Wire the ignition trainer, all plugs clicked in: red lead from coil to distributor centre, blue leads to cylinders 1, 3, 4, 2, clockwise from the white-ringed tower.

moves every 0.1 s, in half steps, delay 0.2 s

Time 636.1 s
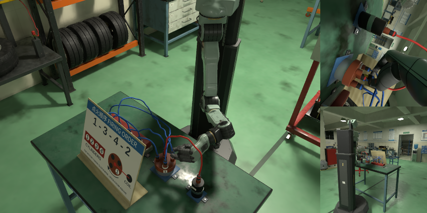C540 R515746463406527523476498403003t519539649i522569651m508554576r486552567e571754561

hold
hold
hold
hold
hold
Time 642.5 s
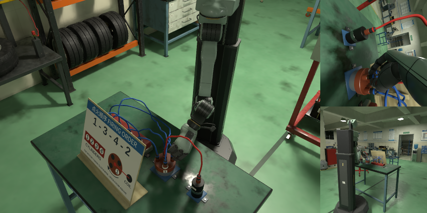C540 R514751463446583512475498403000t513543646i528568648m508553577r486550570e560751556

R492532509
R490532507
R490532507
hold
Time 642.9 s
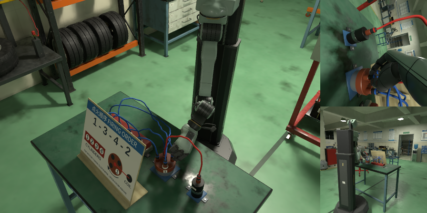C540 R515752464446583511476497403000t511544646i527568648m508554576r486551568e560751557

hold
hold
R488530510
R485532513
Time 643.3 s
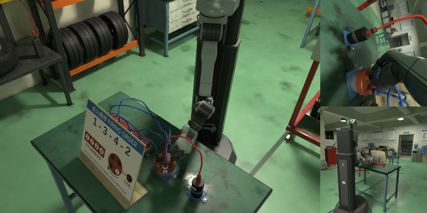C540 R515752464446583511476497403000t511544646i527568648m508554576r486551568e561751557

R483532512
R481530512
R483528513
R484528515
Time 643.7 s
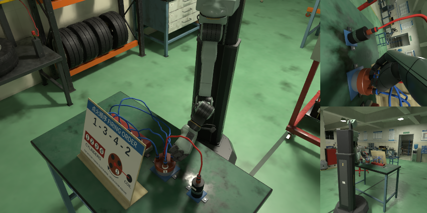C540 R515753464446583511476497403000t512544646i527569649m508554576r486551568e560752558

R488528516
R490528514
R489528512
R486528508
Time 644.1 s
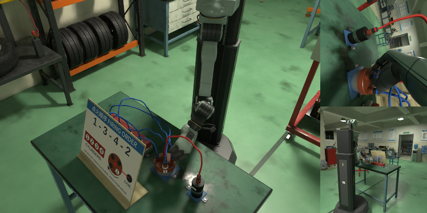C540 R515753464446583511476497403000t512545646i527570649m508554576r486551568e561752558

hold
hold
R488522508
R493514504
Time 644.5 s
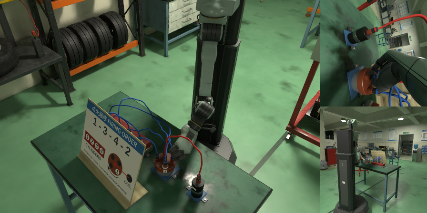C540 R515753464446583511476497403000t512545646i527569649m508554576r486551568e561752558

R496506501
R498498501
R498492501
R498488501
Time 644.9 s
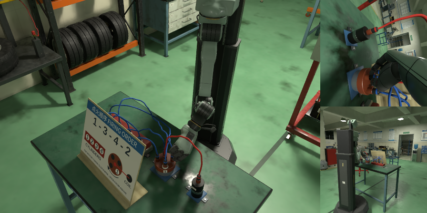C540 R515753464446583513475499403000t512544647i527569649m508554576r486551568e561751557

hold
R501490502
R499490502
Rt507523491i499476489r500501500
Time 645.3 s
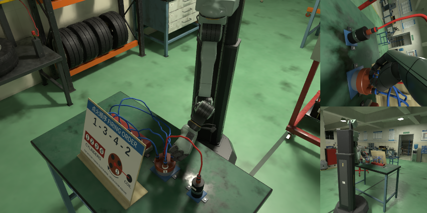C540 R515752464446583514475500403000t514544647i528569649m508554576r486551568e560751556

R501492502
Rt507526490i495477489
Ri493493497
Rt506520492i496492497
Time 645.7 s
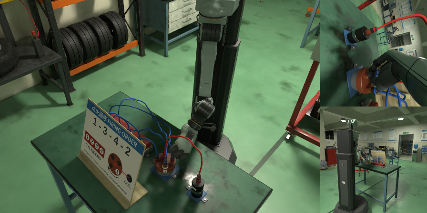C540 R515751465446583514475500403000t517550645i530554643m508554576r486551568e560751556

R496504495t509521492i501489495
R495516497t507493503i497514506m499499514r500497512
R495526497i498512506
R495530497i498511506
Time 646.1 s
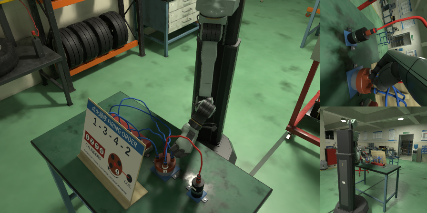C540 R516751464446583513475499403000t512548646i524554644m508553579r486550570e561751556

R491522499t507496502i497519506
R490508501t506495501i496528506
R490500501t505500501i495528507
R489496497t503499500i495533507
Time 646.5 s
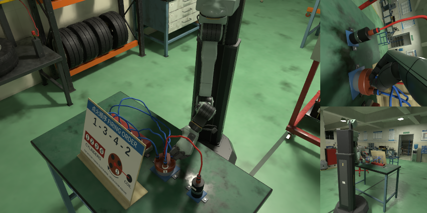C540 R516754464446583514475500403000t517540649i524554645m507553590r486548579e561751557

R490492495i494534507
R493482496t500495500i493540506
R498472494t500493500i493544504
R515462493t500493500i498511500
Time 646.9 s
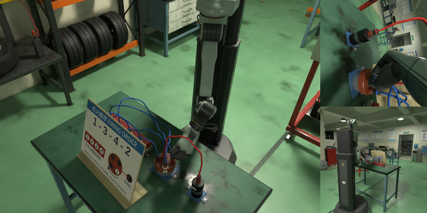C540 R516751464446583513475499403010t519538649i520582651m507553590r486548579e561750555

R533448492i501488499
R543442491i502482500
R543450491i502487499
R525472492
